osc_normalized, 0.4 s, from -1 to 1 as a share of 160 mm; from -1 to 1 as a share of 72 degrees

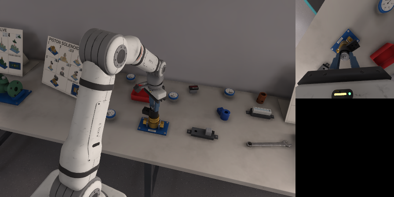R 566 -31 144, 0 0 -100, 53 85 0, 29. Base. Camera -113 -298 849, 68 30 -67, 41 -91 1

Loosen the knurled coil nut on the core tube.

[0.000, 0.005, 0.001, -0.003, -0.004, 0.652, 1.00, 0.000, 0.000, 0.000]
